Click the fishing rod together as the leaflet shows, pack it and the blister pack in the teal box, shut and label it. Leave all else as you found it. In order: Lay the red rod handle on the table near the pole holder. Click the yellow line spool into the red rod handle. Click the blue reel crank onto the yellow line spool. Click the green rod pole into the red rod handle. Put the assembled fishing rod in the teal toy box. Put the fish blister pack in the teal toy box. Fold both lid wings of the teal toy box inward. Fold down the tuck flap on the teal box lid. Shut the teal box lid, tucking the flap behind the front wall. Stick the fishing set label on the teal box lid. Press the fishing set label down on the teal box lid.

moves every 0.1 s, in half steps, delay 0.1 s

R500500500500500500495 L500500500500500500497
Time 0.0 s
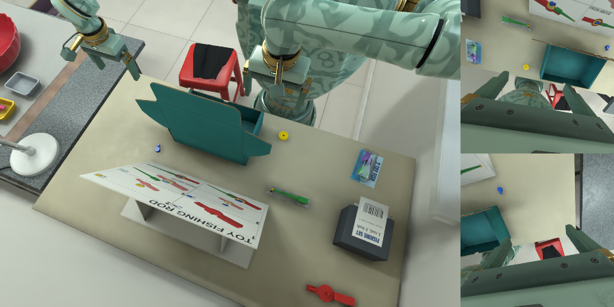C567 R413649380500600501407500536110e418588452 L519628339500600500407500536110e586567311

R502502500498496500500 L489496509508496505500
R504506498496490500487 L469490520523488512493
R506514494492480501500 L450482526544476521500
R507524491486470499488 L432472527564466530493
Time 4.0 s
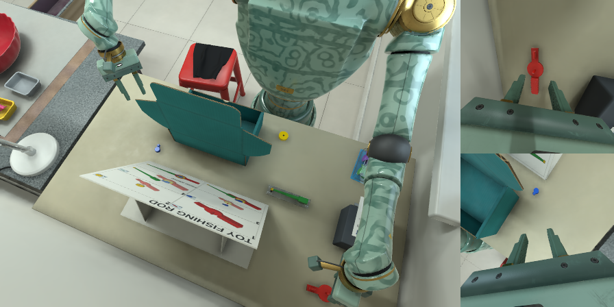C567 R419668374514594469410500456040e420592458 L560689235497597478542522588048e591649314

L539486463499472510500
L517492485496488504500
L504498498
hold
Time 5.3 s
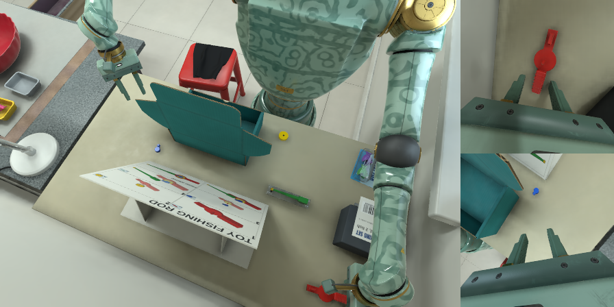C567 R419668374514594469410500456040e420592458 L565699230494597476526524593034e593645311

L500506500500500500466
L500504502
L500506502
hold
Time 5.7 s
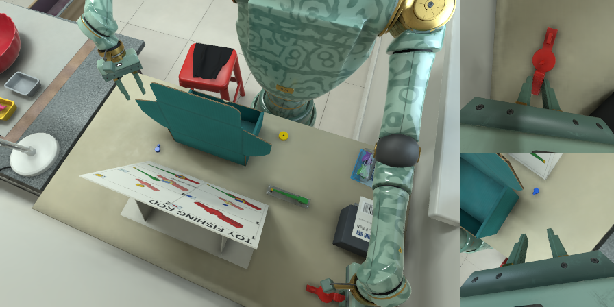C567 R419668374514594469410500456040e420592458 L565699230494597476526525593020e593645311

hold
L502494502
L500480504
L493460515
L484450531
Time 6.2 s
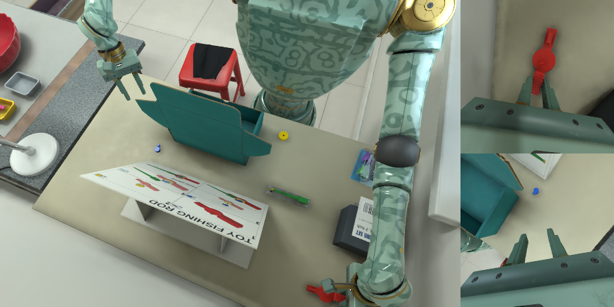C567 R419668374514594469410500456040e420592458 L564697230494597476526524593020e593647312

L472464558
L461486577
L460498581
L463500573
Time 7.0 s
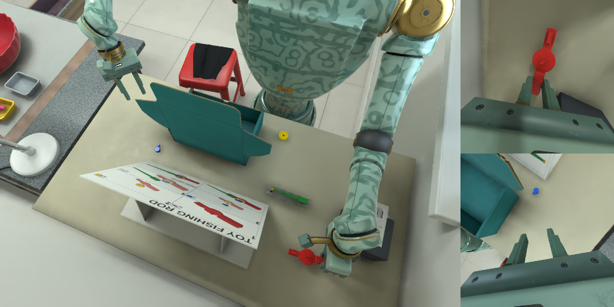C567 R419668374514594469410500456040e420592458 L553691253494597476526525593020e589663326

L500500502
hold
hold
R500492502 L500490500
R500478502e500478502 L500478500e502478500
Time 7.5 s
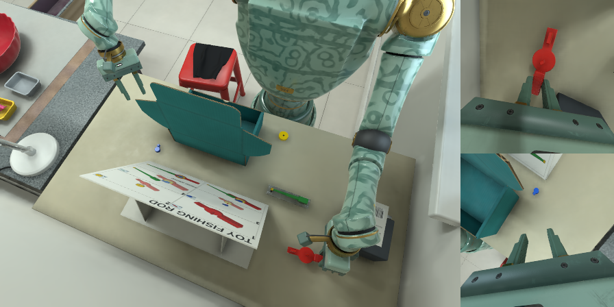C567 R419667374514594469410500456040e420592459 L553690254494597477526524593020e589662326

R502464502498498500500e500460500 L500464500e506458502
R502456502e500454500 L502452502e506448504
R502448502e500454502 L500446502e502448502
R500452500e500460502 L500452500e502450502
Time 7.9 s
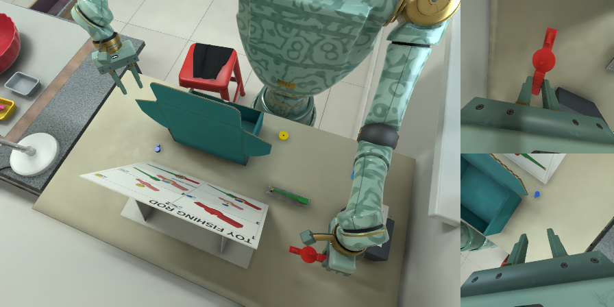C567 R419658374515594469410499455040e421582459 L553680254493597476526525593020e590652326

R500460500e498466502 L500460500498500500500e504454504
R500460500e498466502 L500460500e504452504
R500458502e498466502 L502458502e502450504
R500458500e498466502 L502458500e502448502
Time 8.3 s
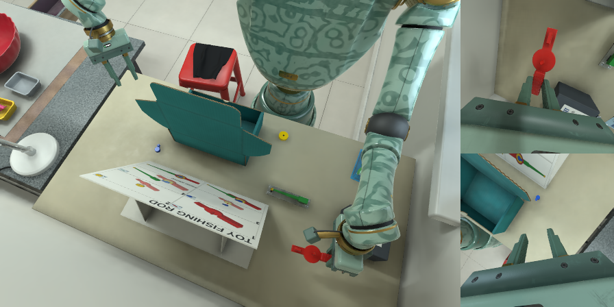C567 R419650374515594469410499456040e420576459 L553672254494597476526525593020e590644326

R500460500e498466500 L500460500e504448502
R500458500e500464502 L500456500e502448502
R500460500e498466502 L502460502e502450502
R500456500e500464500 L500458502e502448502
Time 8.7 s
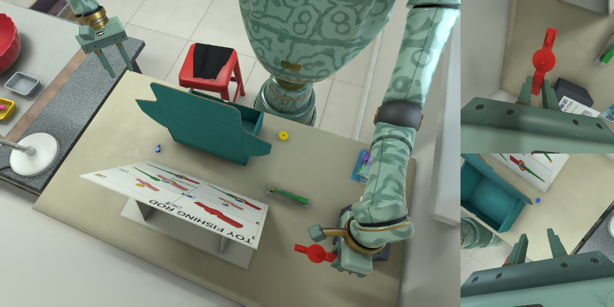C567 R419639374515594469410499456040e420567460 L553662254494597476526525593020e591630327

R502458502e500464500 L500458500e502448502
R502458500e500462500 L500458500502500500500e500448500
R500464500e498466498 L502466502e502452502
R500474500e498472498 L500474500e504456504
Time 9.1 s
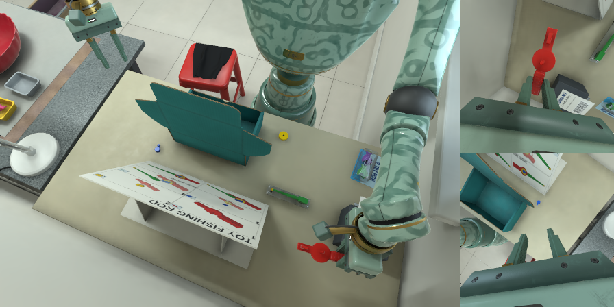C567 R419631374515594469410499456040e420560460 L553654254494597476526524593020e591621327

R500486500e498482496 Le502474504
hold
R500500500502500500500
R500496500
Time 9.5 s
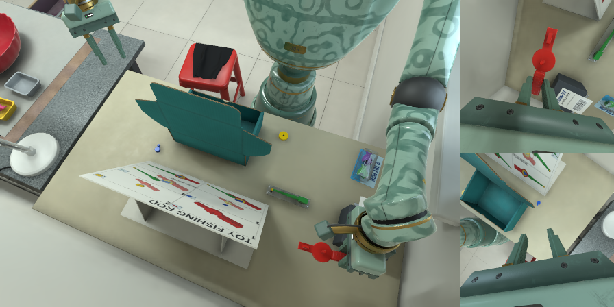C567 R419629374515594469410500456040e420557460 L553652254494597477526524593020e591615328

hold
hold
R506504500500504500500 L501502508500504500500
R512512497500508500500 L499508518500508500500
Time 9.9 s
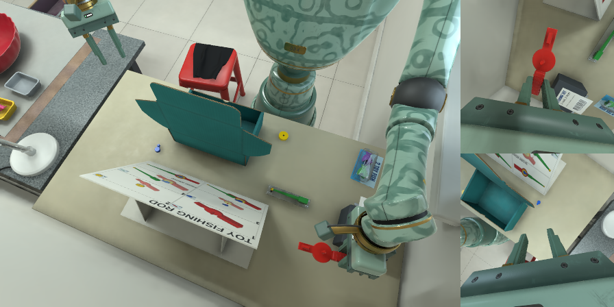C567 R419629374514594470410500457040e420557459 L552652254493597477527524593020e592616328

R522526496502516500500 L497520536500514500500
R536542493506526500500 L494530559500524500500
R547558491508534499500 L493542577500532500500
R555568490508540499500 L492548585502536500500
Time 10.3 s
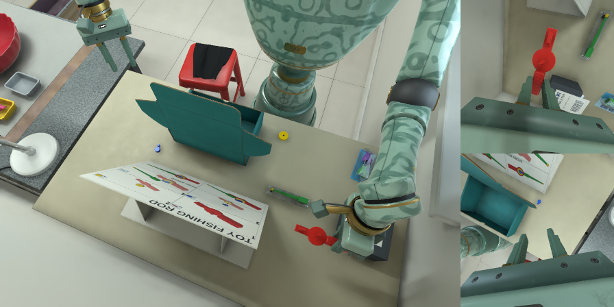C567 R427639372509595471404501474040e418564457 L552659266489597477542525587020e596625336

R559570490508542499500 L490552589502536500500
R559572488510544499500 L491552593502538500500
R559572488510544501500 L493552593502538500500
R559572490508544501500 L491552593502538500500
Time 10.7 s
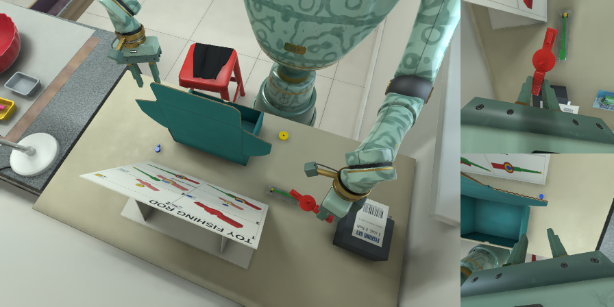C567 R439655369501597476400502506040e418584450 L550670285484597482565525572020e604635349

R555566490508540499500 L491552593500538500500
R552560492508536499500 L491552593500538500500
R540546495506530500500 L492554591502538500500
R526530496504520500500 L492554587502536500500e531512548
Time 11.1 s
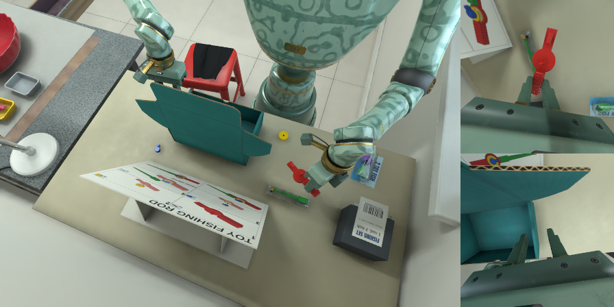C567 R450668368495598482405501532040e423601442 L548682305479597487583524551020e613639360

R514514499502510500500 L495556569502528502500e523510540
L497562542500518502500
L499556520500508500500
R500500500 L500540506
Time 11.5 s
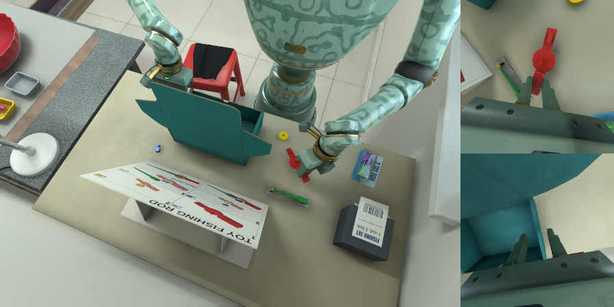C567 R452670367494598483407501537040e424604441 L547693316477597490589525538020e617641366

R500500500 L500522500
L500508500
hold
hold
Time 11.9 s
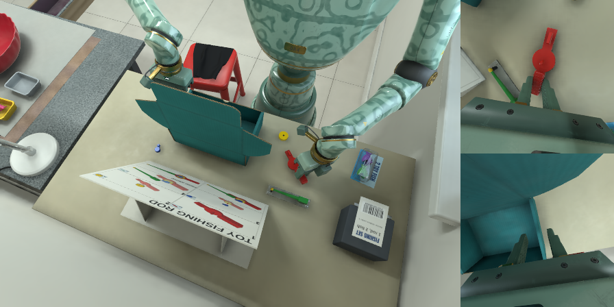C567 R452670367494598483407501537040e424604441 L547698316477597490589525538020e617641366

hold
L500502500
L500506500
L500508500
L500508500
L500508500
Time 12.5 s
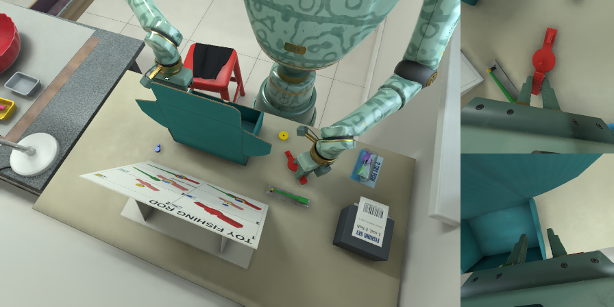C567 R452670367494598483407501537040e424604441 L547699316477597490589525538020e617641366

L500500500
hold
hold
hold
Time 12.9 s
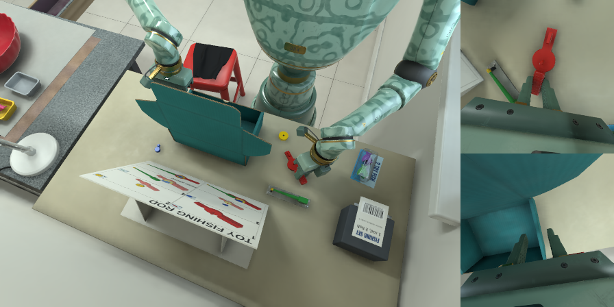C567 R452670367494598484407501537040e424604441 L547699316477597490589525538020e617641366

hold
hold
L500500502500500500514
hold
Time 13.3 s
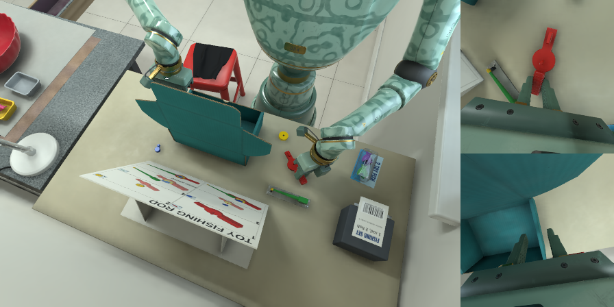C567 R452670367494598483407501537040e424604441 L547699316477597490589525538034e617641366

hold
L500498500
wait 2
L500494500
L502482500
L500464506502498500500
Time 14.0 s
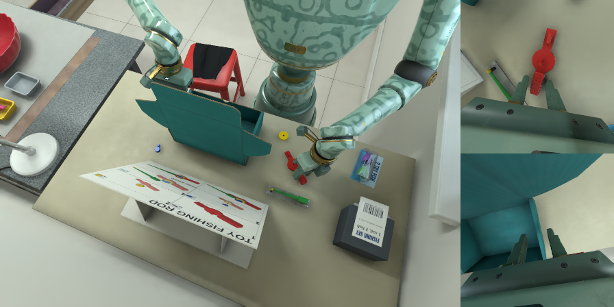C567 R452670367494598483407501537040e424604441 L547698316477597490589525538034e617641366

L497446514504494498500
L487452539508482497507
L477476570516466495500
L472496592520456493507e447520570
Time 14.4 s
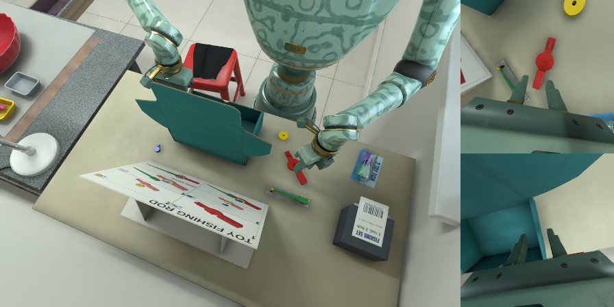C567 R452670367494598484407501537040e424604441 L545689322479598493585521548041e613642371

L471504598522454492500
L471506594522456492504
L472506586520460493500
L479504570516466493500
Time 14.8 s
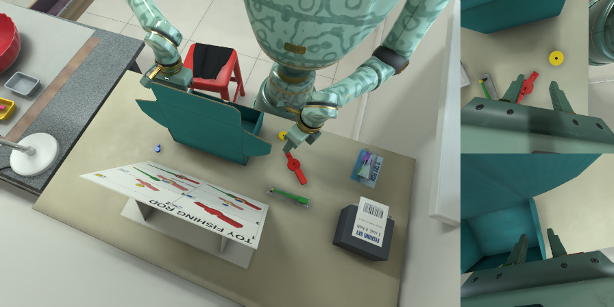C567 R452670367494598483407501537040e424604441 L539689343486599503565507576052e602645387

L485502545510478495500e480498531
L492502525506490498500e495498508
hold
L500500502502500500503
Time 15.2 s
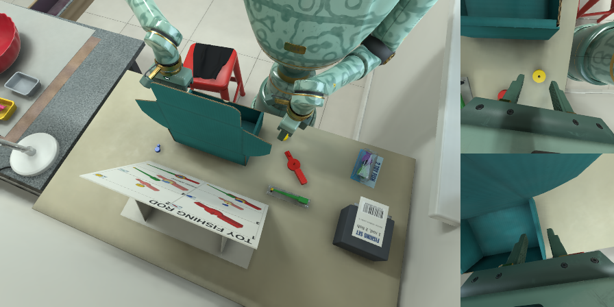C567 R452670367494598483407501537040e424604441 L536690352489599507553500585052e600644391

hold
hold
hold
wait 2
L500510502
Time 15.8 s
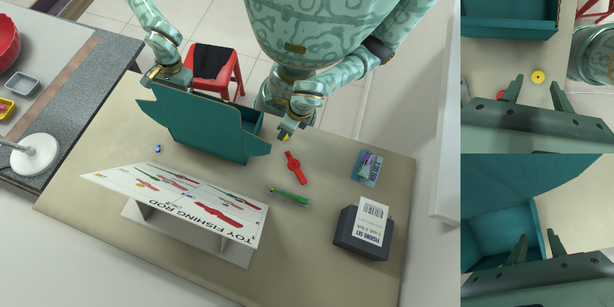C567 R452670367494598483407501537040e424604441 L536690352489599508553499585055e599644391

L500524504498498502500
L500536504
L500544504
L498538502
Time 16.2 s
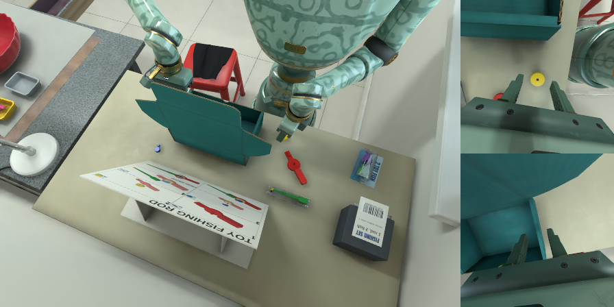C567 R452670367494598483407501537040e424604441 L536696352488599507552500585055e603645390

L500524500
L500510500
L500502502
hold
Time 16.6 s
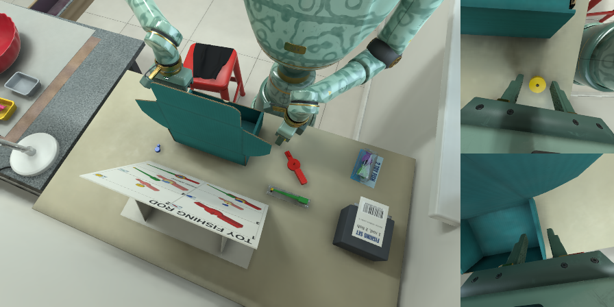C567 R452670367494598483407501537040e424604441 L536701352488599507552501585055e603645389

L500500500500500500460
L500500500500500500460
L500498500500500500463
hold
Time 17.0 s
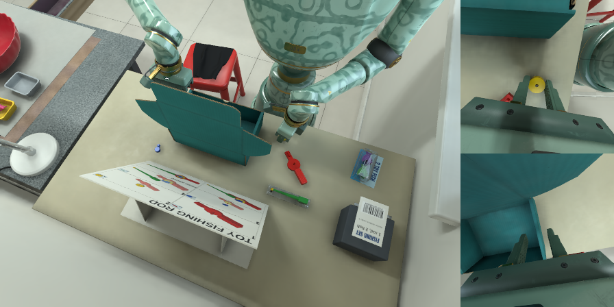C567 R452670367494598483407501537040e424604441 L536701352488599507552501585030e603645389

hold
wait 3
L500490502
L502476502
L506458500500504500500
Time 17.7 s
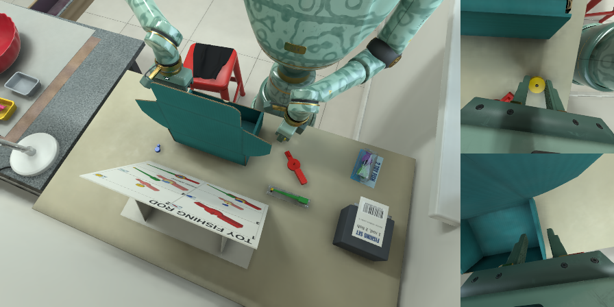C567 R452670367494598483407501537040e424604441 L536698353488599507552501585030e603645389

L514446495500512500500
L529456478500530498500
L537474457500548498500
L525486432500556498500
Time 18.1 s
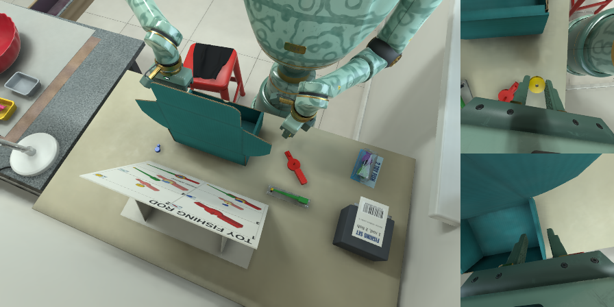C567 R452670368494598483407501537040e424604441 L541689348490599509569501572030e604645386

L510492417500554500500
L502502418500544500500
L501510430500532500500
L500510448498520500500
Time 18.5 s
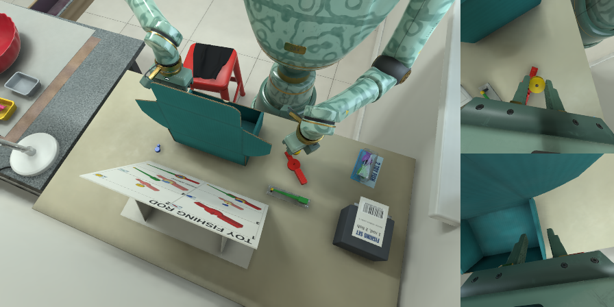C567 R452670367494598483407501537040e424604441 L542690331494599513590500544030e603642368

L500506470498510500500
L499502486
hold
L502500502500500500500
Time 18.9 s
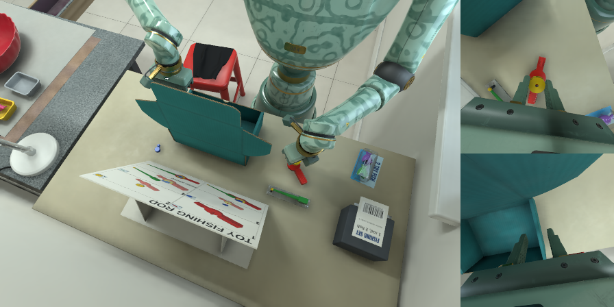C567 R452670367494598483407501537040e424604441 L542690326494599512592501540030e602641365

L502500502
hold
hold
L500506500
L502512500
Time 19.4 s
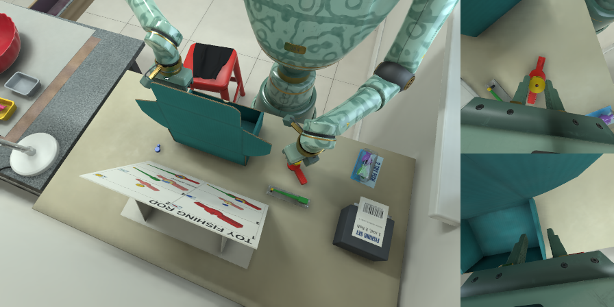C567 R452670367494598483407501537040e424604441 L542691327494599512592501540030e603641365

L506514500
L506514502
hold
hold
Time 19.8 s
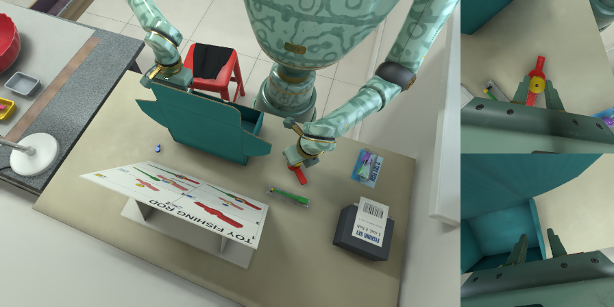C567 R452670367494598483407501537040e424604441 L543693327494599512592500540030e603641365

hold
L500500500
L500504502
L498506504
L498506504
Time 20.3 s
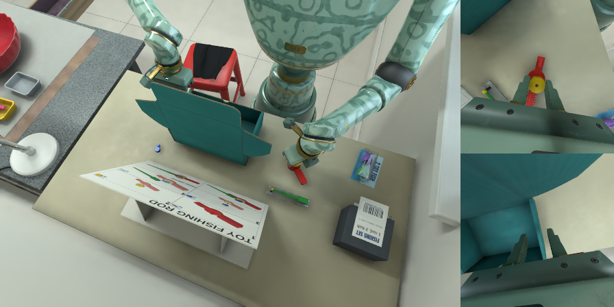C567 R452670367494598483407501537040e424604441 L543694327494599512592501540030e604641365

L498508504
L500498500
hold
hold
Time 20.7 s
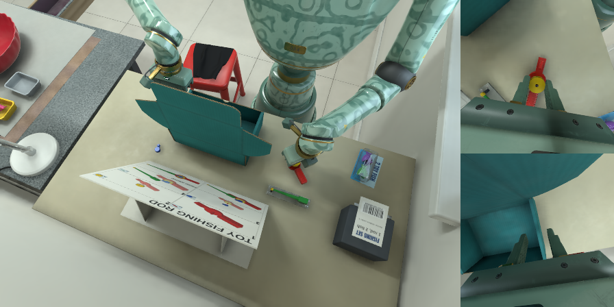C567 R452670367494598483407501537040e424604441 L543694327494599512592501540030e604641365

hold
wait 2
L498498502
L498498504
hold
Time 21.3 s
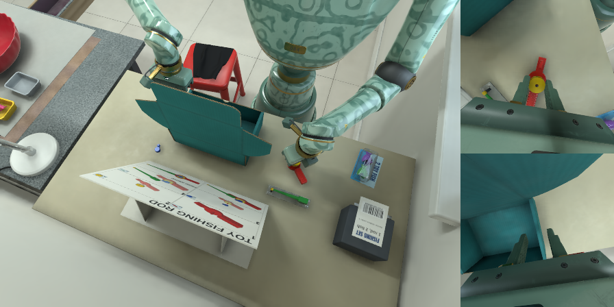C567 R452670367494598483407501537040e424604441 L542694327494599512592500540030e603641365

L500498502
hold
L500500502
hold
L500502500
L500504500
L500508500
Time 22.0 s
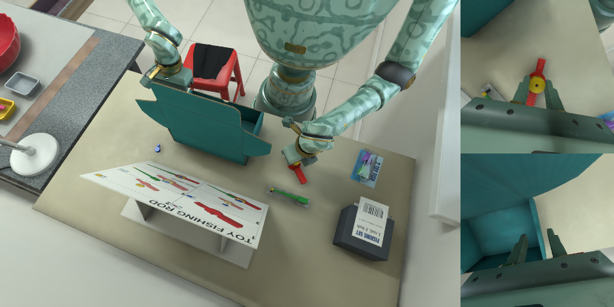C567 R452670367494598483407501537040e424604441 L542694328494599512592501540030e603641365

L500500500
hold
hold
hold
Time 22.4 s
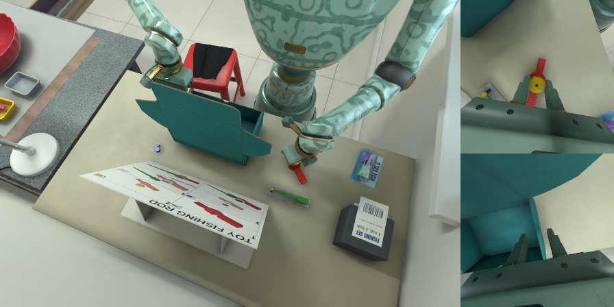C567 R452670367494598484407501537040e424604441 L542694328494599512592500540030e603641365

hold
hold
L502498500
L502496500
hold
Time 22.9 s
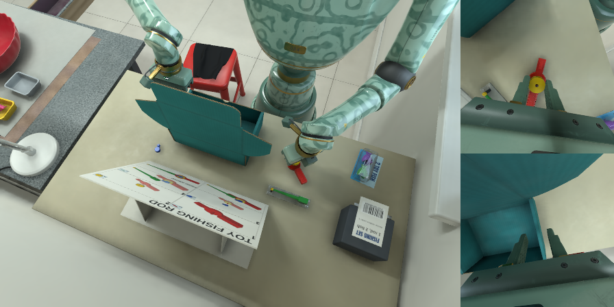C567 R452670367494598483407501537040e424604441 L542694328494599512592500540030e604641365

L502498500
hold
hold
L500500500
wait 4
L500500498
L500502498
